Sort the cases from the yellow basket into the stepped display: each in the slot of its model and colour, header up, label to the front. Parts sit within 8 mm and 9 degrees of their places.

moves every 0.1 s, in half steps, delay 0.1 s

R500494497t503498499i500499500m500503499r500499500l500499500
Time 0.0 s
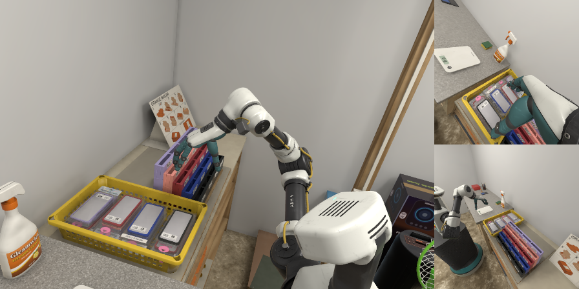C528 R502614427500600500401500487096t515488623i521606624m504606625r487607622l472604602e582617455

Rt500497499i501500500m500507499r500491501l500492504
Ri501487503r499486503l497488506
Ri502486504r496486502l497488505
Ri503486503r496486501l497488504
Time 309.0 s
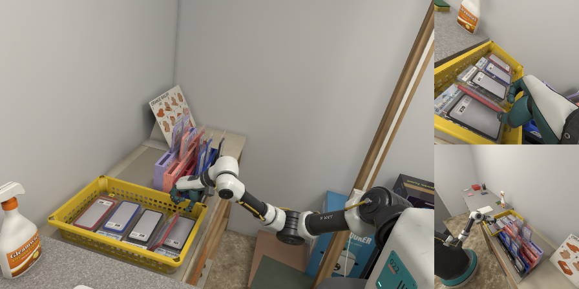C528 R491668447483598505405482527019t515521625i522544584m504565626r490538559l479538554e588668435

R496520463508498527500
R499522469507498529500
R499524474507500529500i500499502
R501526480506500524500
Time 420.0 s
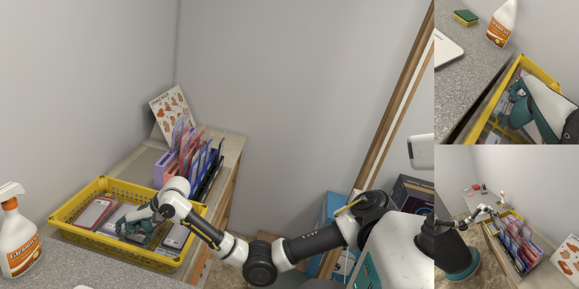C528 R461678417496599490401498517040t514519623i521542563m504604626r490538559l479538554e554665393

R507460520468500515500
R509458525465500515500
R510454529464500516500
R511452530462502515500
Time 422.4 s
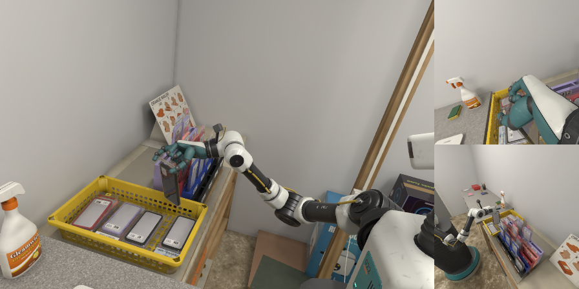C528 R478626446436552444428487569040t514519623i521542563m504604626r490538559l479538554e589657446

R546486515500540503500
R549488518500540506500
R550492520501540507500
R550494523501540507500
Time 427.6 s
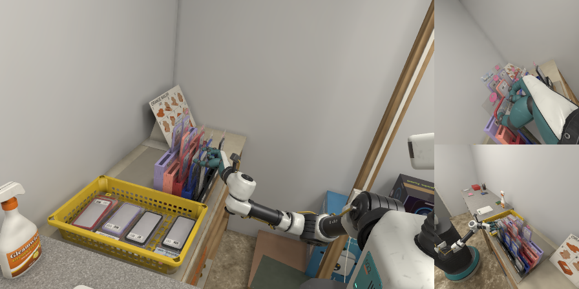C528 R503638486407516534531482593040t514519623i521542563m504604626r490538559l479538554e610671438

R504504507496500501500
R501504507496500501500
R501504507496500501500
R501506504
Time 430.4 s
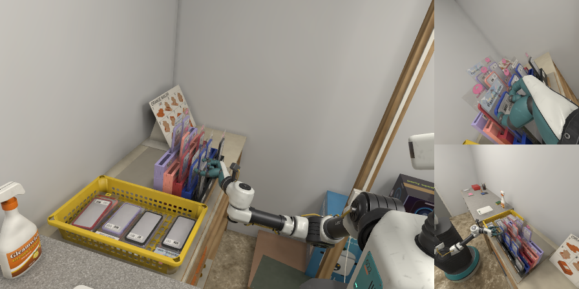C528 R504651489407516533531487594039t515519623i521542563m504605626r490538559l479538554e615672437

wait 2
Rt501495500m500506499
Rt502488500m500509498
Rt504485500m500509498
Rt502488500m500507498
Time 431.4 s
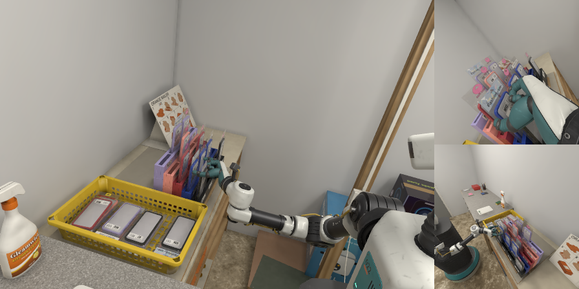C528 R504651489407516533531487594057t516506624i521542563m504615624r490538559l479538554e615672437

Rm500499500
hold
hold
R504476496
R513454494
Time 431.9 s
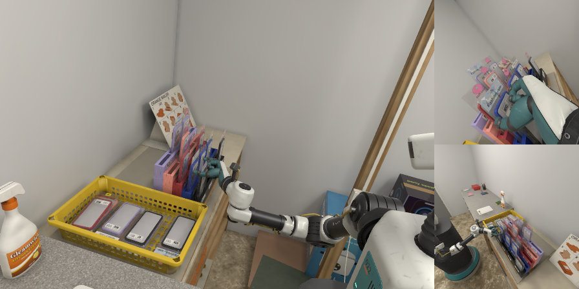C528 R504651489407516533531487594054t515508624i521542563m504613624r490538559l479538554e615672437

R526430490
R533420486502500496500
R520414480506494486500
R496424477509488474500
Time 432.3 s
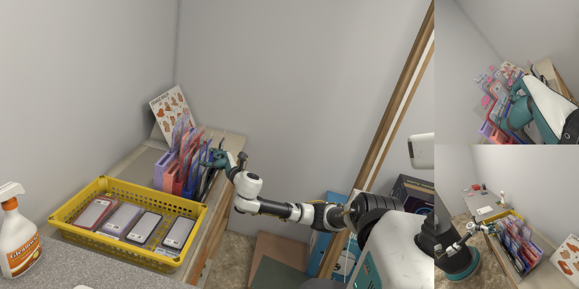C528 R509638488407518532530486594054t515508624i521542563m504613624r490538559l479538554e619663446

R473440479510484469500
R461458484510482467500
R457472488512480468500
R455476489512480468500
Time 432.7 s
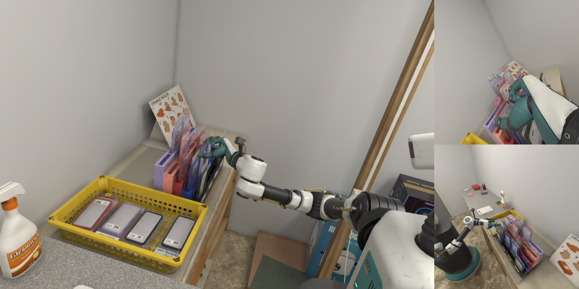C528 R504628484410536523515474596054t515508624i521542563m504613624r490538559l479538554e615656452

R457482490512480468500
R455484492512478468500
R456486493512478468500
R458488495512478468500
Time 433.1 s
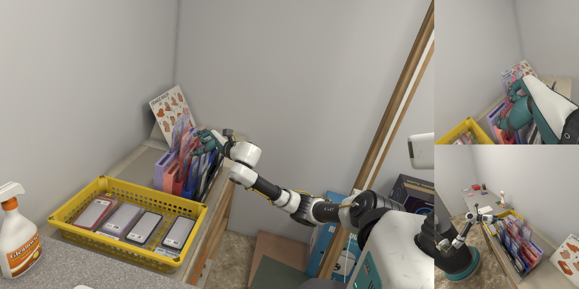C528 R495625482417554514493466594054t515508624i521542563m504613624r490538559l479538554e602659449

R458492495512478468500
R456494496510476469500
R455496495510476469500
R456498496510476469500
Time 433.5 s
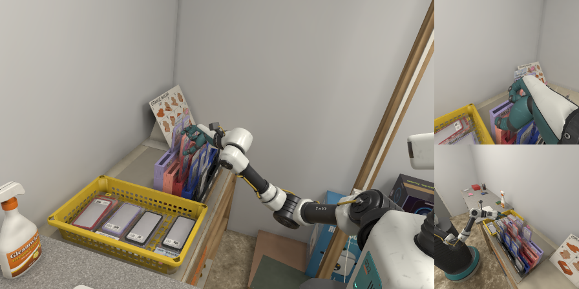C528 R487625482429570505471464589054t515508624i521542563m504613624r490538559l479538554e586658445

R456500496512476471500
R458502498512476471500
R459504496510476469500
R460506498510478469500
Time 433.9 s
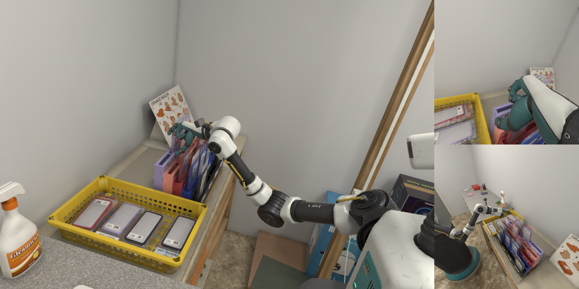C528 R478627481445584500449467579054t515508624i521542563m504613624r490538559l479538554e571653440

R460510498510476469500
R460516498509476471500
R462524496509476471500
R463530498509476471500
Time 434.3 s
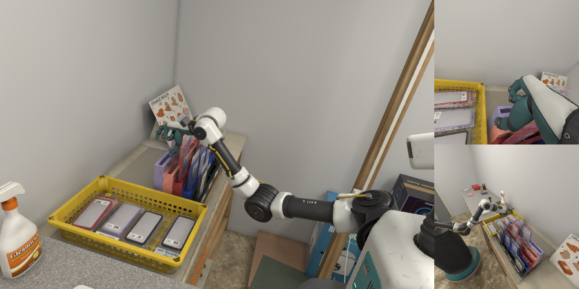C528 R470631481465593497430475567054t515508624i521542563m504613624r490538559l479538554e558645434

R468538497507476469500
R472544498507478469500
R475548496507478472500
R480546496507480475500
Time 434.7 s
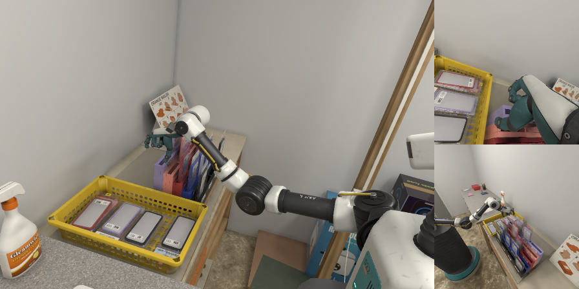C528 R464640481486599498416490553054t515508624i521542563m504613624r490538559l479538554e549635430

R486538496505484479500
R492528494505488485500
R497514494
hold
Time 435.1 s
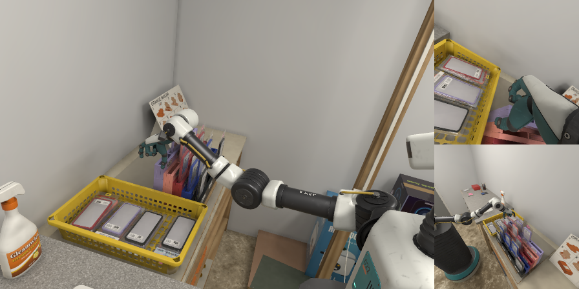C528 R461648481500600500410500543054t515508624i521542563m504613624r490538559l479538554e544627427

R503496497
hold
hold
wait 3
R506496497
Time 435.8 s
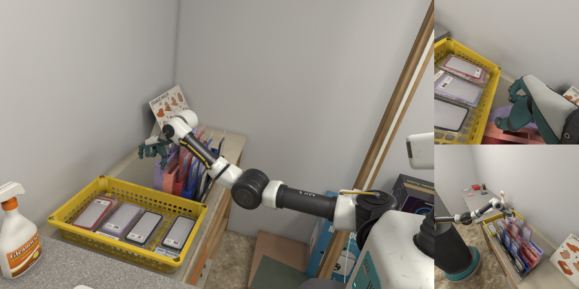C528 R461648481500600500410500543054t515508624i521542563m504613624r490538559l479538554e544627426

hold
hold
hold
hold
B506494506
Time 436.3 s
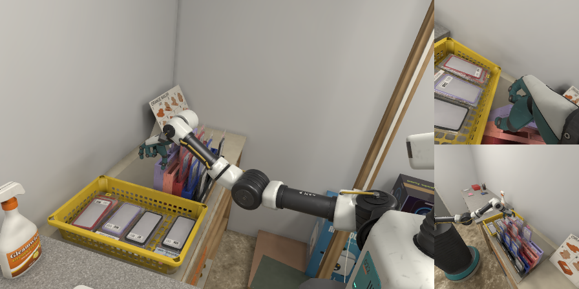C528 R462648481500600500410500543054t515508624i521542563m504613624r490538559l479538554e544627426

B516485517
B527475528
R491508508 B534468536
B538465539
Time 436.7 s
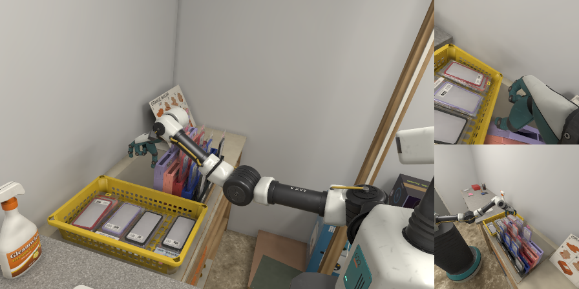C528 R449647480499600501408499538054t515508624i521542563m504613624r490538559l479538554e536627430

B538465539
B532471533
B523479525
B512489513
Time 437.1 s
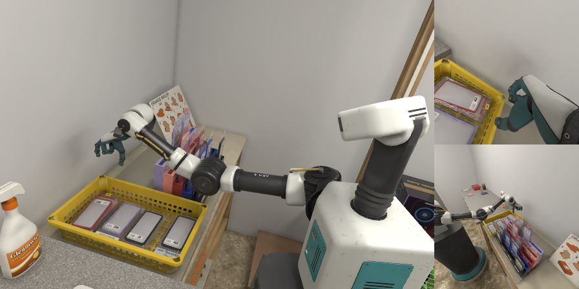C528 R421649480500600500404500529054t515508624i521542563m504613624r490538559l479538554e514627437

hold
R512490495500500500500
hold
hold
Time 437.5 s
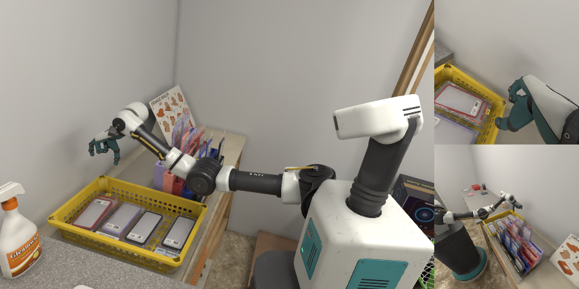C528 R419647477500600500404500527054t515508624i521542563m504613624r490538559l479538554e509628438

R496506504
hold
hold
hold
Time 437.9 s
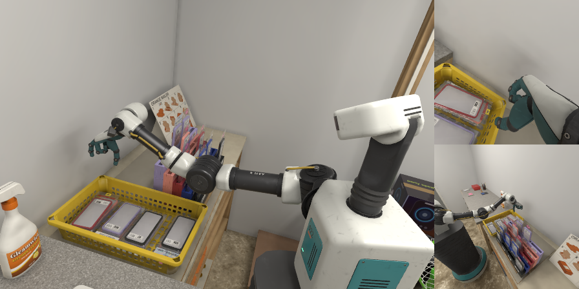C528 R418648478500600500404500527054t515508624i521542563m504613624r490538559l479538554e509626438

hold
hold
R503516497
R502538496
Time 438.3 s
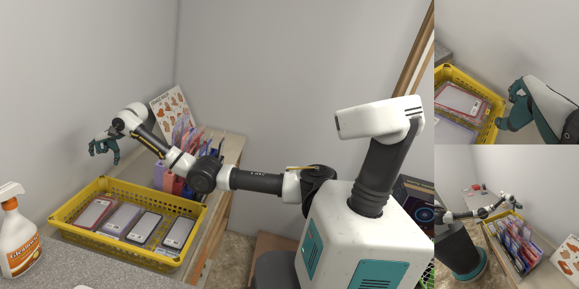C528 R419648478500600500404500527054t515508624i521542563m504613624r490538559l479538554e509627438

R502564493
R502572493
R502570493
R502554493
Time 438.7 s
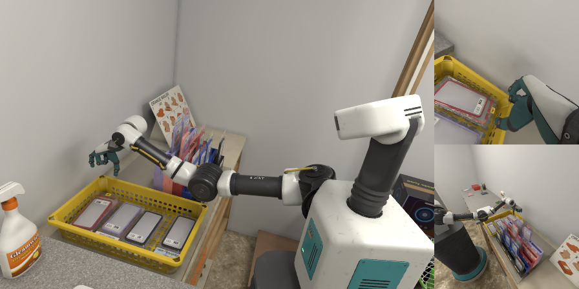C528 R419662478500600500404500527054t515508624i521542563m504613624r490538559l479538554e511633438

R503532495
R503512495
hold
R503494497500498500500
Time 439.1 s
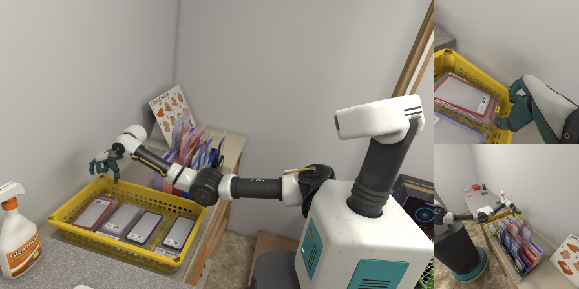C528 R418668477500600500404500527054t515508624i521542563m504613624r490538559l479538554e512637438

hold
hold
hold
R508502482503494500500
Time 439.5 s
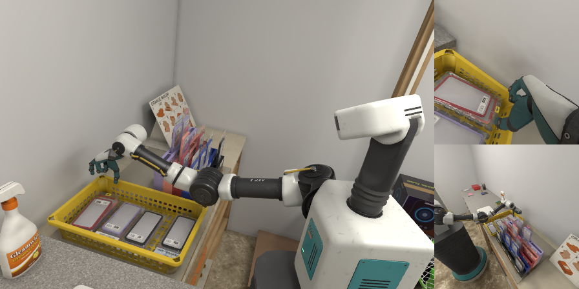C528 R418668477500600500404500526054t515508624i521542563m504613624r490538559l479538554e512637438

R513508467504486499500
R515518454506478497500
R514526455509474498500
R512544465509476498500
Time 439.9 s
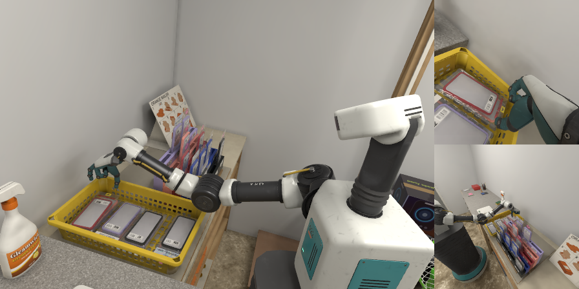C528 R420671471501600503401500516054t515508624i521542563m504613624r490538559l479538554e514642437

R507556478506480497500
R505560488
R503554495
R501544499
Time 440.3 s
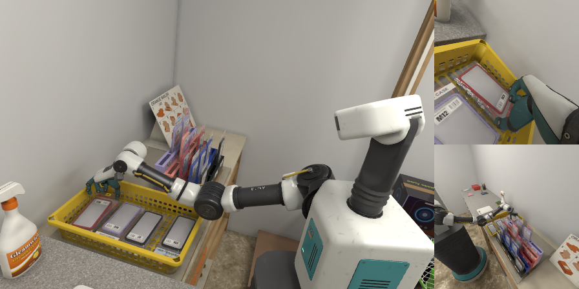C528 R421683467502600507400502504054t515508624i521542563m504613624r490538559l479538554e517648435

R497530500
R496518498
R497510497
R506502497
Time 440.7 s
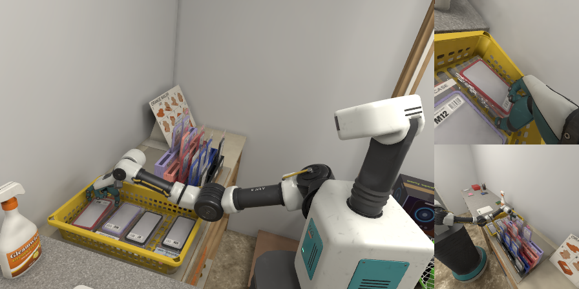C528 R420689467502600507400502505054t515508624i521542563m504613624r490538559l479538554e517649434

R514500498
R519498497
R520498495m500498501
R520498495m500497501
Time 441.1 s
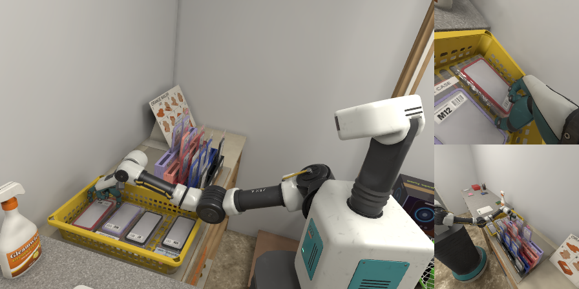C528 R422690467501600507400501505055t515508624i521542563m504614624r490538559l479538554e519652434

R519498497m500496502
Rm500495502
R506496497
R503488497
